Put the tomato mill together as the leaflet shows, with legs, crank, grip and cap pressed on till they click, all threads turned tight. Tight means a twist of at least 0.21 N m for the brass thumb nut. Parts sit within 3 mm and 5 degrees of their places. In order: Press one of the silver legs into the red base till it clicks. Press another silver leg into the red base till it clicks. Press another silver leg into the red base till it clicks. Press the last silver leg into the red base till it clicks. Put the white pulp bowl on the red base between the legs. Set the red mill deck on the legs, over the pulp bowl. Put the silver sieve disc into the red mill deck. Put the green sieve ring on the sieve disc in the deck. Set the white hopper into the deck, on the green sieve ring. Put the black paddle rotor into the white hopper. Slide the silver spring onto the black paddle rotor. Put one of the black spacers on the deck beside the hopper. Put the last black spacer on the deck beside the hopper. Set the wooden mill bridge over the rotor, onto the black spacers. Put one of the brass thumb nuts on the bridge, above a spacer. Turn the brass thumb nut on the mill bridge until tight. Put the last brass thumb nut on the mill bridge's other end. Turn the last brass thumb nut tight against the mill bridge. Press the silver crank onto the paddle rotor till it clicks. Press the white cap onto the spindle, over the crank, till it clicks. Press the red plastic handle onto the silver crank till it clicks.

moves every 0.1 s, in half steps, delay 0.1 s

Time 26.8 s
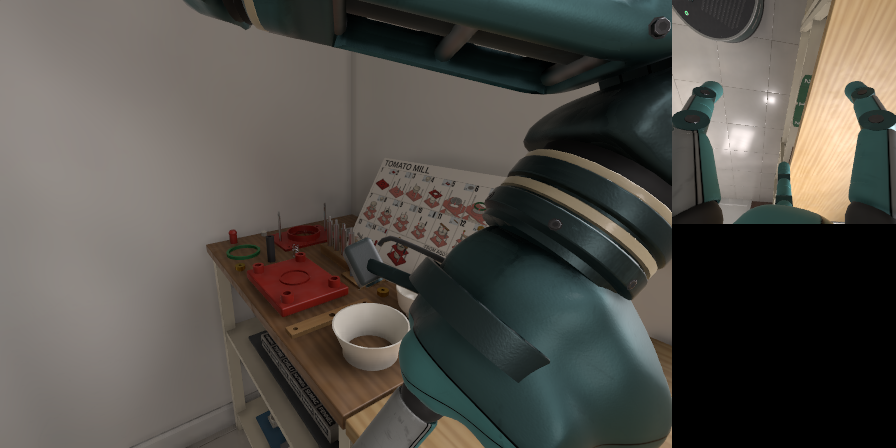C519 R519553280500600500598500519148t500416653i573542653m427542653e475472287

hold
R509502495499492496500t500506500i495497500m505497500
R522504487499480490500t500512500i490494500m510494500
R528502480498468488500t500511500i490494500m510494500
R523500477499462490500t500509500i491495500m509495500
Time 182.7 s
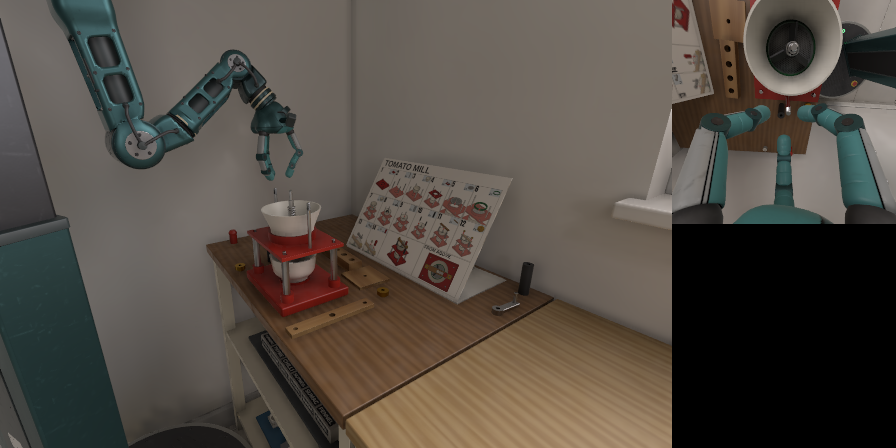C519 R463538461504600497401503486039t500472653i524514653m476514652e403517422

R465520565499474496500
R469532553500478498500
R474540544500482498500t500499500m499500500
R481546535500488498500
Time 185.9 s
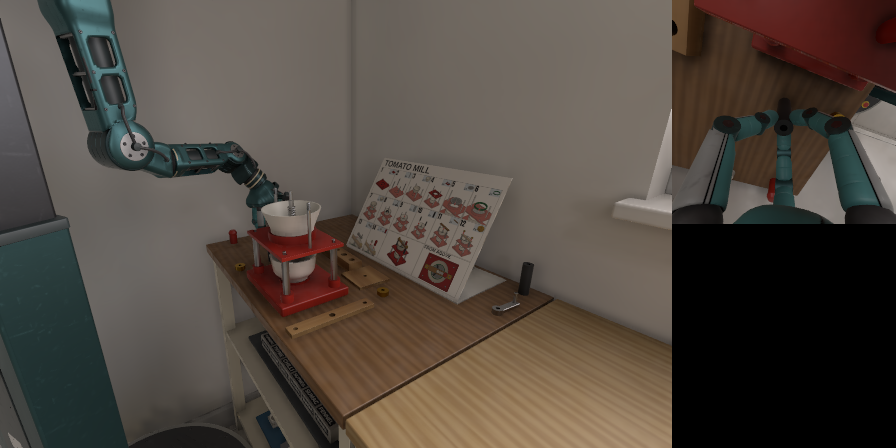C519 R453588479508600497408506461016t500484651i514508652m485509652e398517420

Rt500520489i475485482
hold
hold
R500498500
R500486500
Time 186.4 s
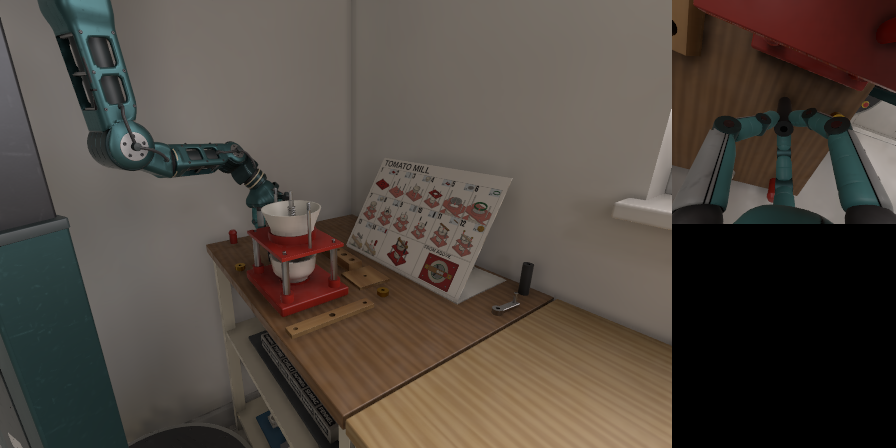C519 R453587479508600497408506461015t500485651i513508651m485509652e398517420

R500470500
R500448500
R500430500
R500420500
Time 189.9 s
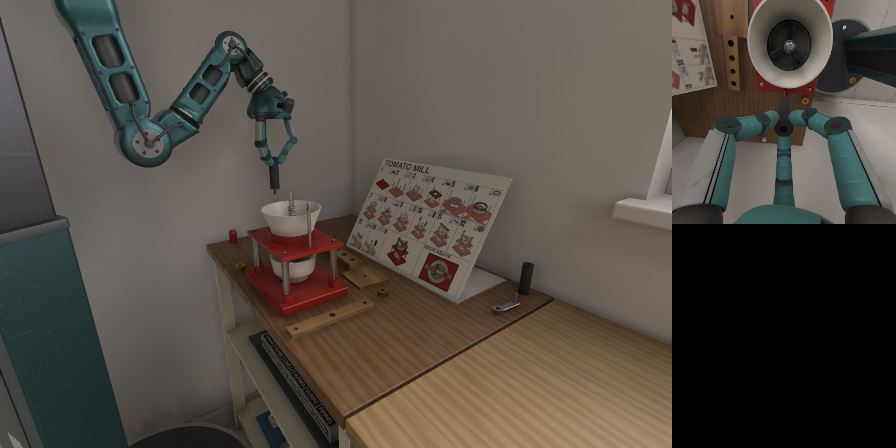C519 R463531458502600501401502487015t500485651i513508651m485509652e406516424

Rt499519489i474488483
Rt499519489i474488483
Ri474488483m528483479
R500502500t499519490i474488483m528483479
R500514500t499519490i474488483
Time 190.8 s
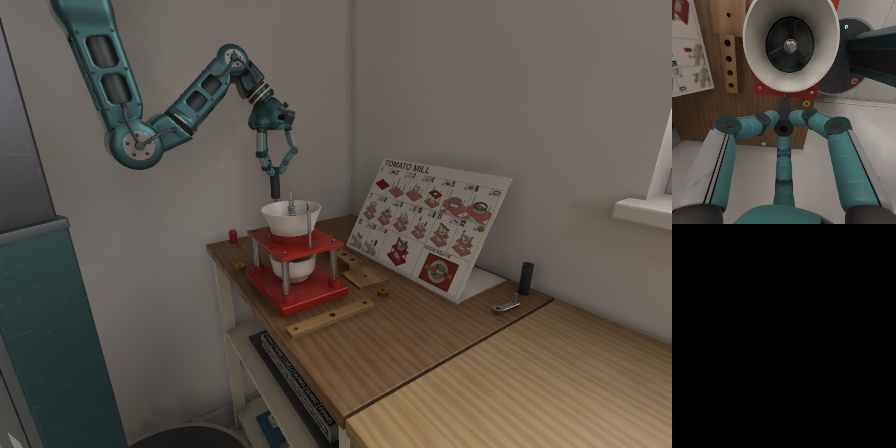C519 R464538458502600501401502487015t500485651i513508651m485509652e402517421

R500564500t499519489i474488483m528483479
R500550500t499519489i474488483
R500534500t499515492i480491488m522487485
R500518500t500505498i493497497m508495496
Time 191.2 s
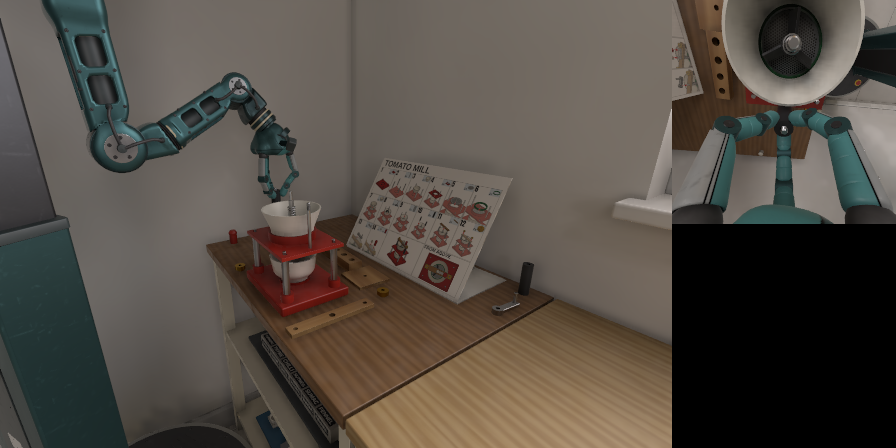C519 R463552458502600501401502487015t500485651i513508651m485509652e397518416

R500504500500500500500t500499500i501500500m499500500
Rt500499500
Rt500498500i501501500m499501500
Rt500498500i501501500m499501500
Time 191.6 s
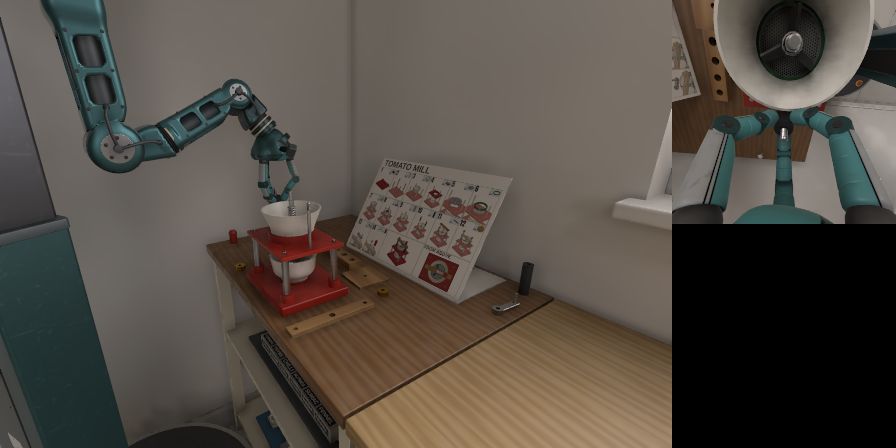C519 R463553458502600501401502487020t500483652i515509652m483510652e396518416

Rt500494500i505503500m496503500
Rt500493500i506504500m495503500
hold
Rt500497501
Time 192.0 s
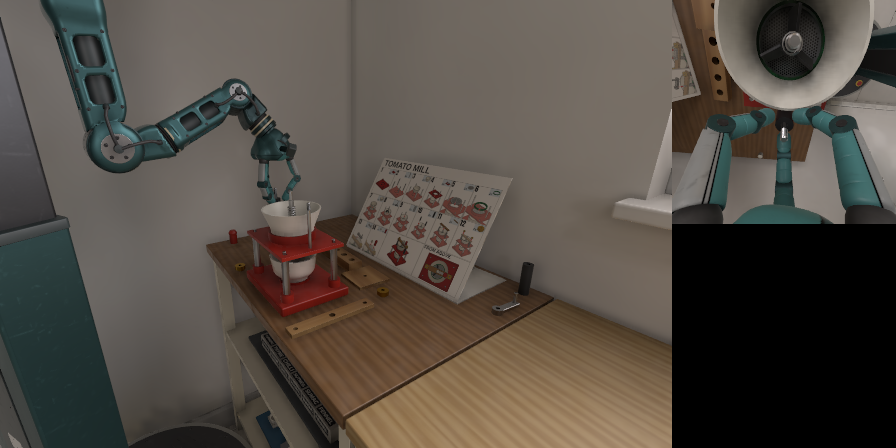C519 R463553458502600501401502487031t500476652i520512652m479512652e396518416

Ri503501501
hold
Ri502501501
Ri502501501
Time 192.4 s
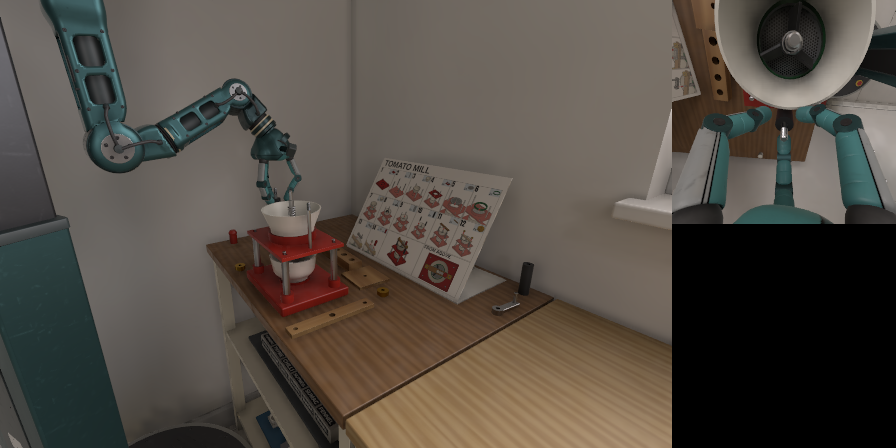C519 R463553458502600501401502487035t500474653i522513652m478513652e396518416

hold
R500488500
R500472500t500499500i502501500m499501500
R500452502i501500500
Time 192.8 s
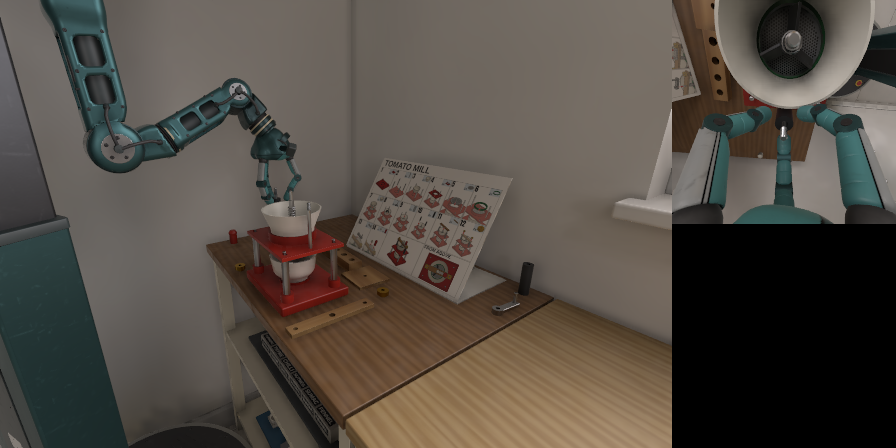C519 R463552458502600501401502487036t500474653i523514653m478513652e397518416

R500438500t500497500i501501500m498501500
R500444500t500497500m498501500
R500462500
R500482500
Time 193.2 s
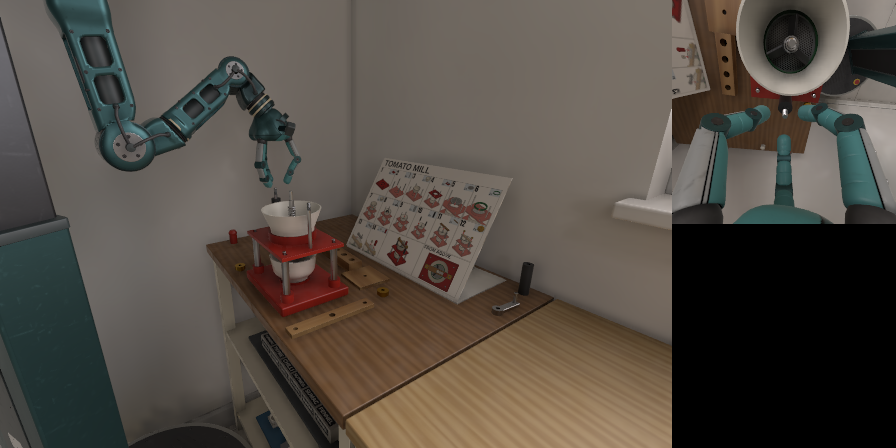C519 R463540458502600501401502487040t500471653i525514653m476514652e401517420

hold
hold
hold
B499500502
B497500509
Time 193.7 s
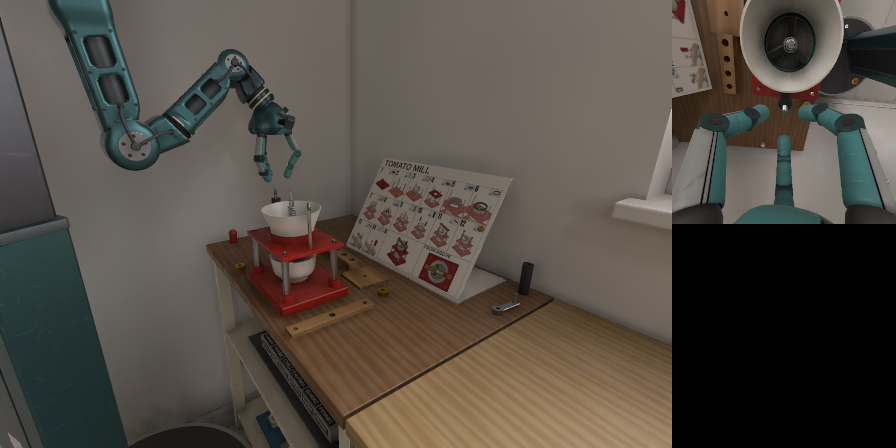C519 R463539458502600501401502487041t500471653i525514653m475514652e402517420

B495500518
B492500529
B489500538
R498498500 B486499548
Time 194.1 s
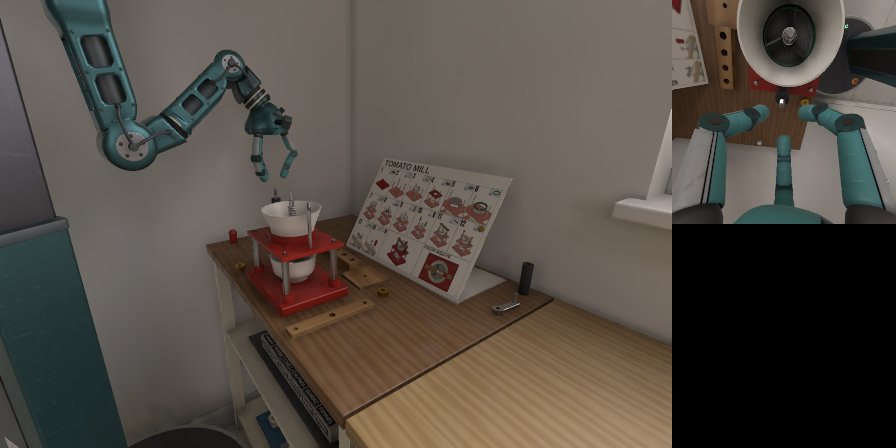C519 R460539460502600501402502482041t500471653i525514653m475514652e400517419

B484499556
B482499562
B480499568
R500500500 B478498574
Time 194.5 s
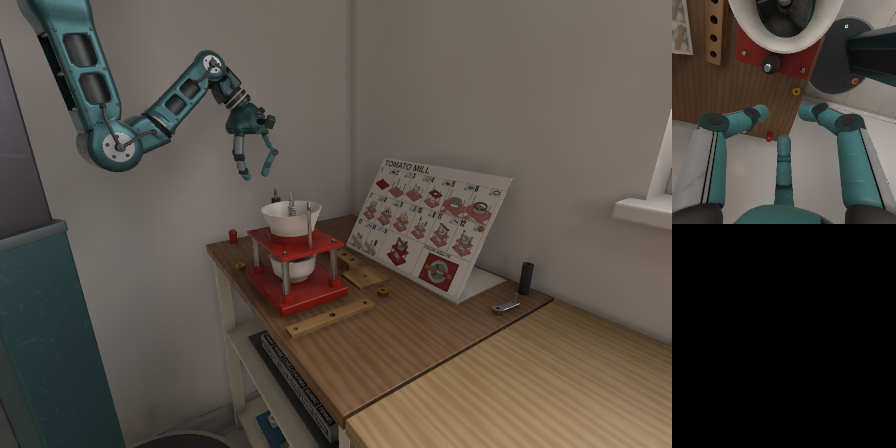C519 R447539465501600501405502468041t500471653i525514653m475514652e394517415

B477498579
B476498582
B475498584
R500500500 B474498586
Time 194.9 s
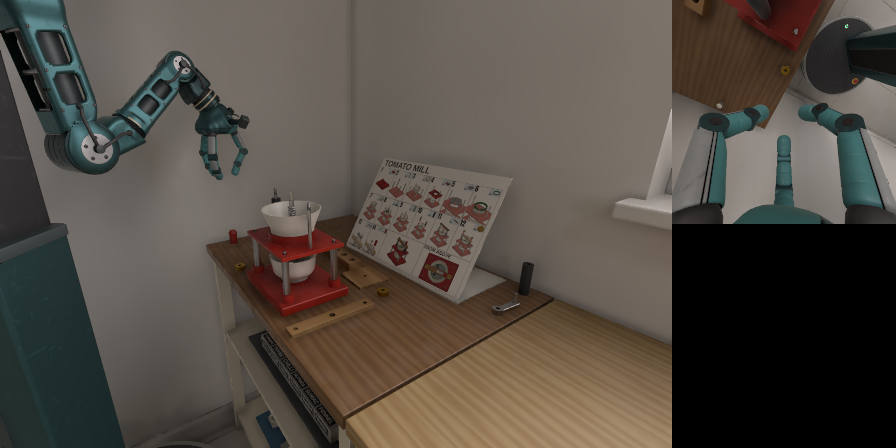C519 R427539468501600502415502448041t500471653i525514653m475514652e386517408

B475498586
B476498584
B476498582
B477498577
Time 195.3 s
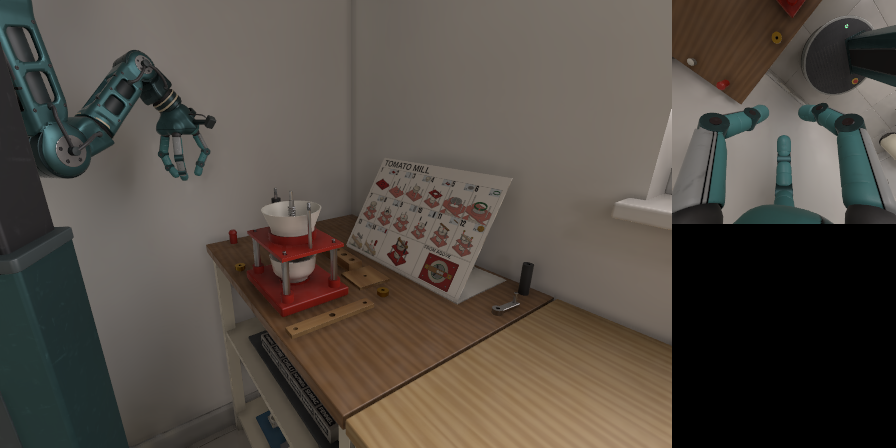C519 R401538465501600502433502426041t500471653i525514653m475514652e378517395

B478498572
B480498566
B482498560
R502500500 B484498552
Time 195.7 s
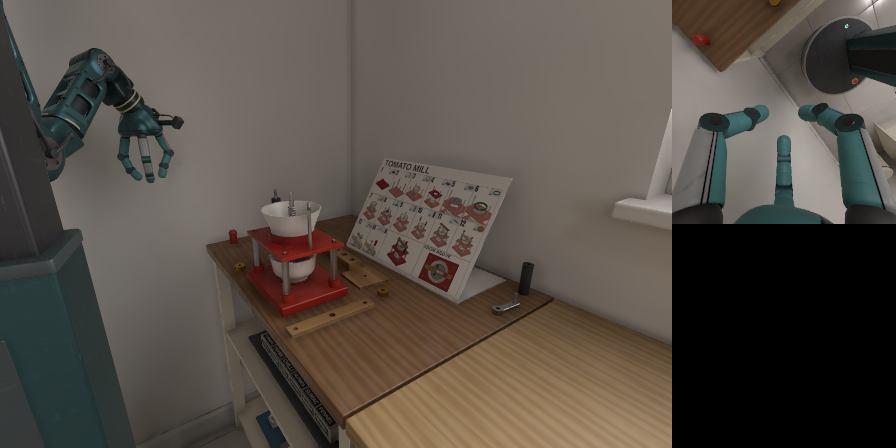C519 R383538458500600502450502414041t500471653i525514653m475514652e375517386

B487499543
B489499534
B492499525
B495499516
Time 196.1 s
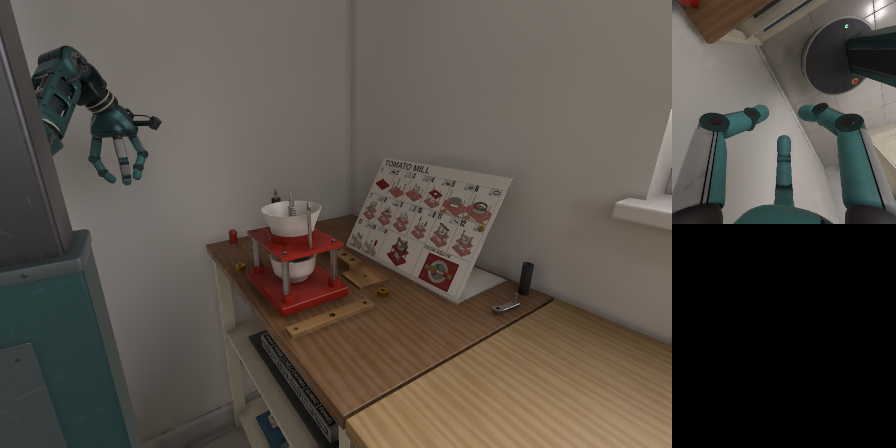C519 R375538453500600502460502409041t500471653i525514653m475514652e375517381

R502500502 B498499507
B496499500
B489499494
B479499489
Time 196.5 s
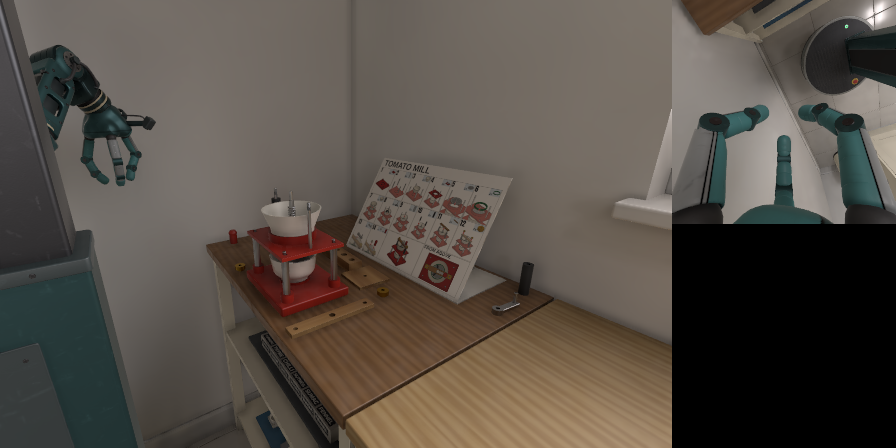C519 R373539452500600502462502407041t500471653i525514653m475514652e375517379

B469500482
B461500476
B453501473
B446501470
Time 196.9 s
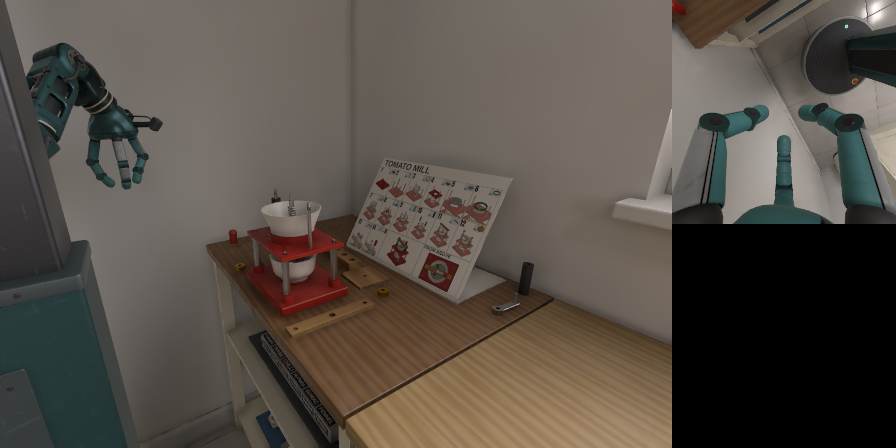C519 R385539440500600502458502409041t500471653i525514653m475514652e385517365

R500500500 B440502467
B436502465
B433502464
B430503463
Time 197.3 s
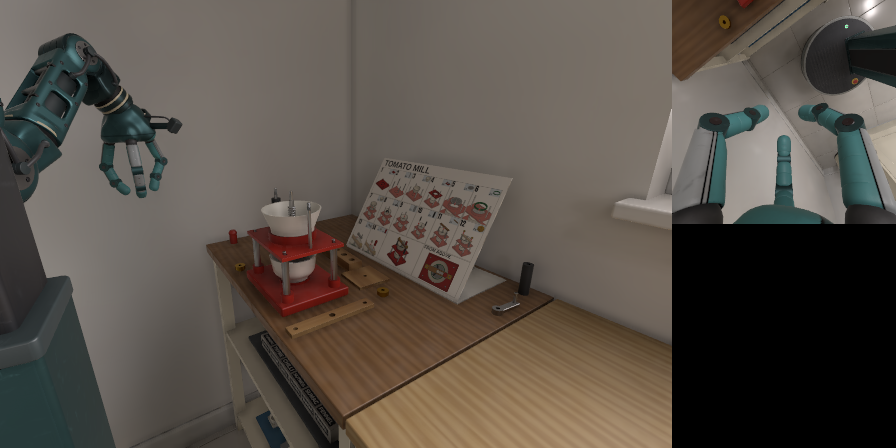C519 R403539421500600502451502413041t500471653i525514653m475514652e396517349

B429503462
B429503463
B430503466
B433503467
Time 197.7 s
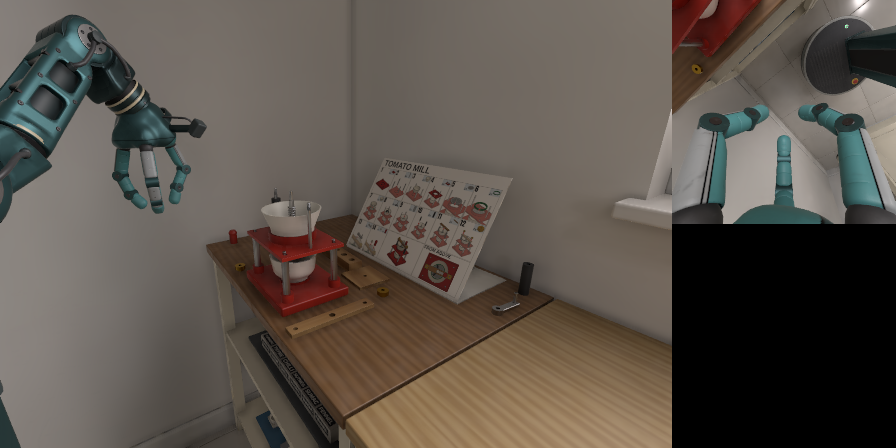C519 R428538389500600502441502419041t500471653i525514653m475514652e414517315

B437503470
B442502473
B449502477
B456502479
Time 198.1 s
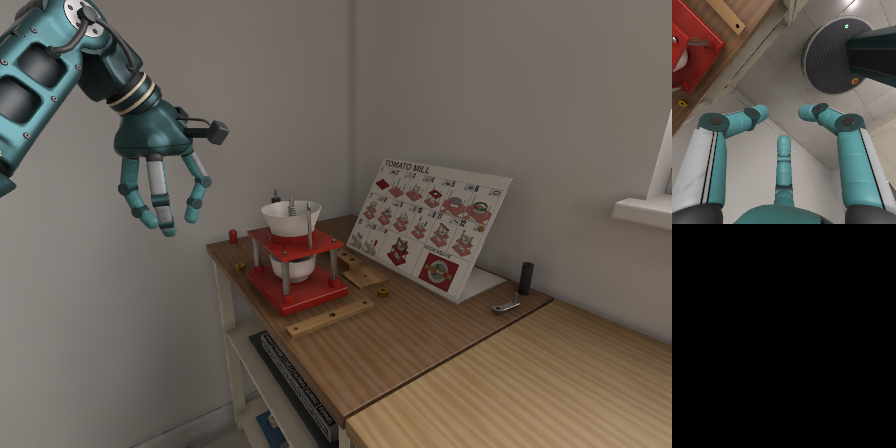C519 R444538362500600502434502425041t500471653i525514653m475514652e423517291

B463502483
B471501489
B481501494
B491501497
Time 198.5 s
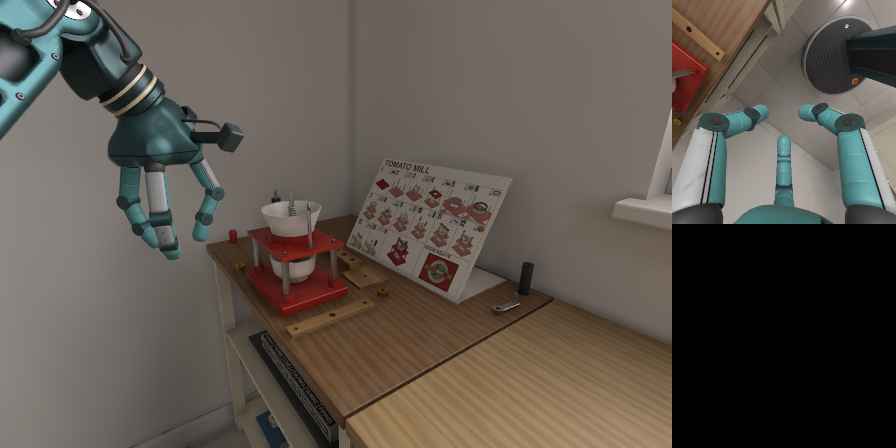C519 R451538347501600502431502428041t500471653i525514653m475514652e427517279

B498501496
B503501491
R499502504 B507501481
B509501471
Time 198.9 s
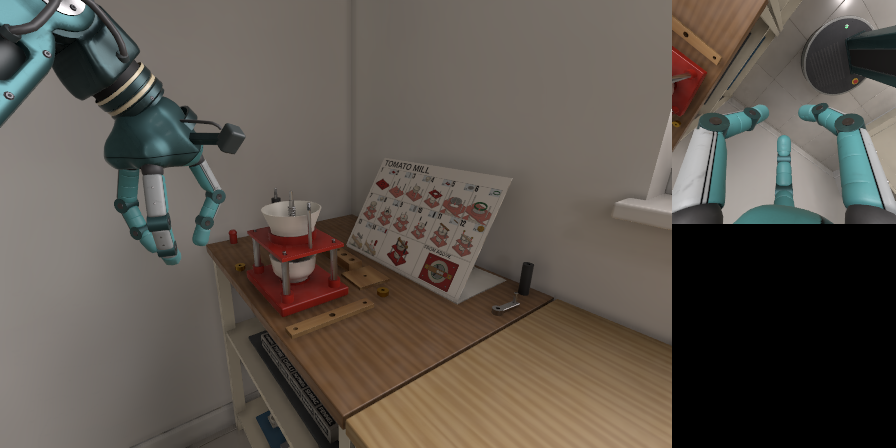C519 R453539346501600502430502429041t500471653i525514653m475514652e427517279

B512500461
R502500500 B514500454
B517500447
B519500440
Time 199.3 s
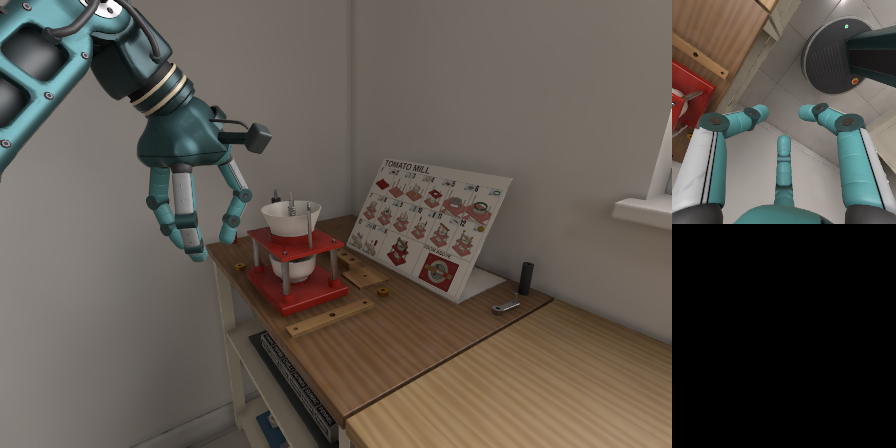C519 R463538348501600502422502437041t500471653i525514653m475514652e430517285

B522499432
R502500500 B524499425
B525499421
B526498416
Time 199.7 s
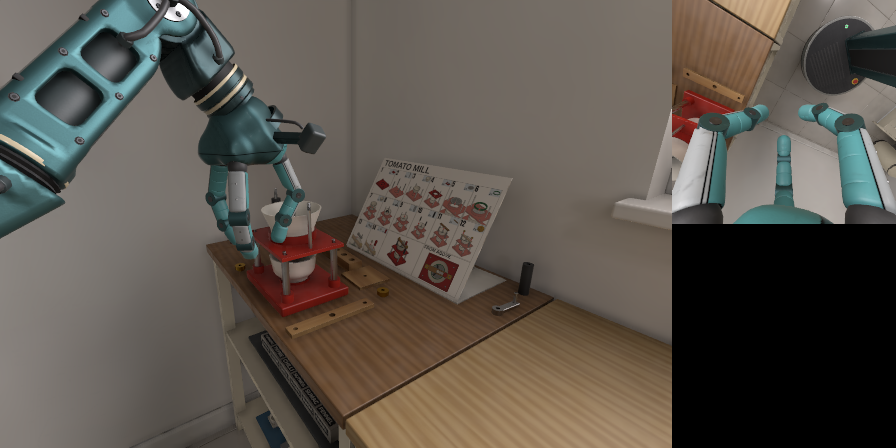C519 R480538349501600502412502453041t500471653i525514653m475514652e436517294

B527498412
B529498410
B529498410
B529497409
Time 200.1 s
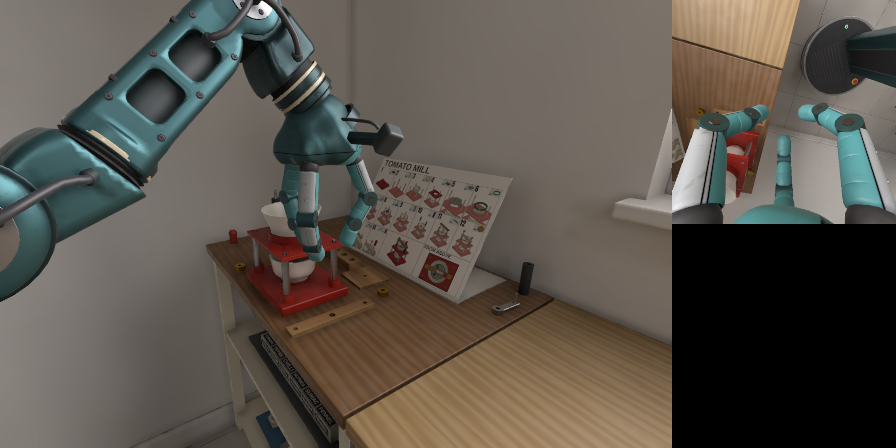C519 R501538345502600501403502475041t500471653i525514653m475514652e446517302

B528497410
B528497414
B527497419
B526497422
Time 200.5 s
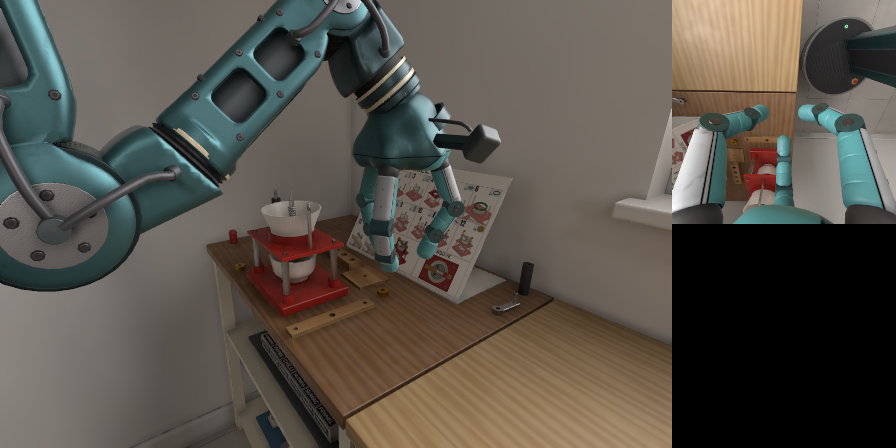C519 R522539336502600501400502500041t500471653i525514653m475514652e457517308

B524498428
R500500500 B522498434
B520498441
B518498448
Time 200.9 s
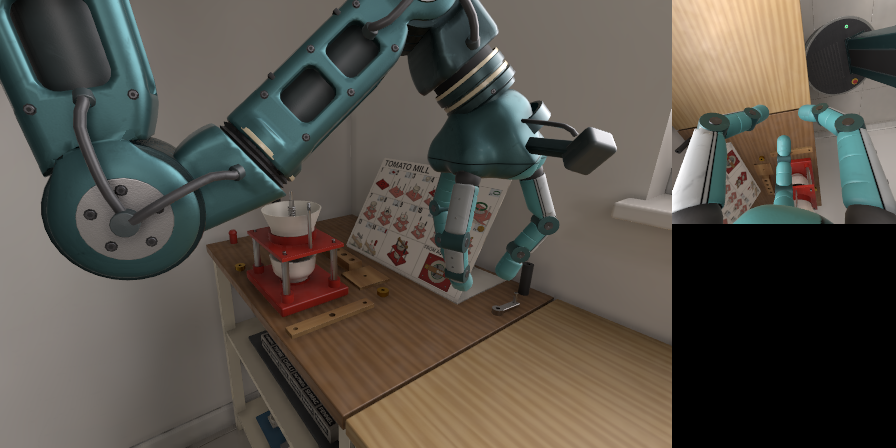C519 R535539326502600500402502519041t500471653i525514653m475514652e465517310

B515498457
B512499465
R498500500 B509499473
B506499482
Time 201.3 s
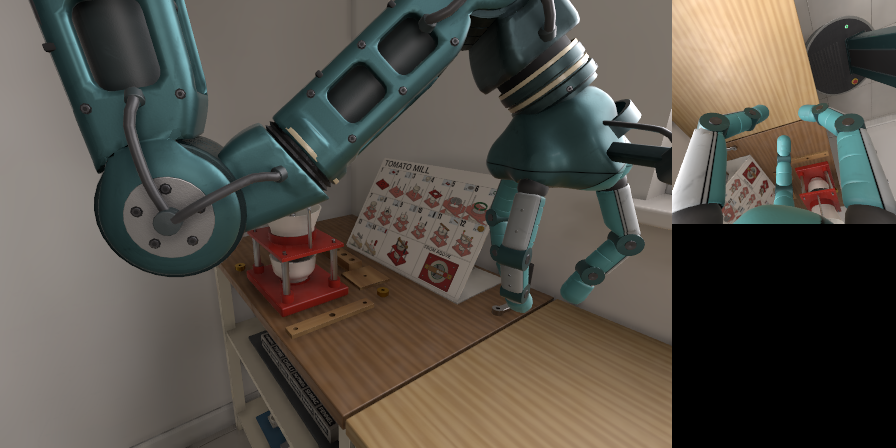C519 R545539317502600500406502533041t500471653i525514653m475514652e473517311

B503499490
R498498502
hold
hold
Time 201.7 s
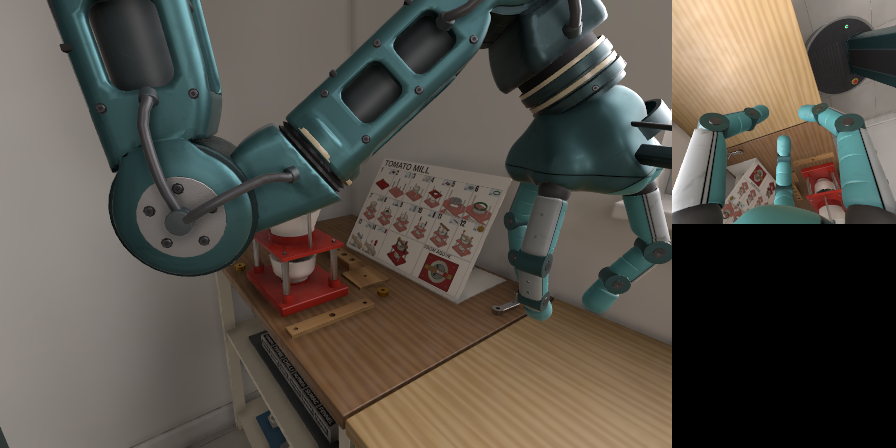C519 R546539315502600500407502536041t500471653i525514653m475514652e474517311

hold
hold
R505496509 B500500500
R511488523502498498500
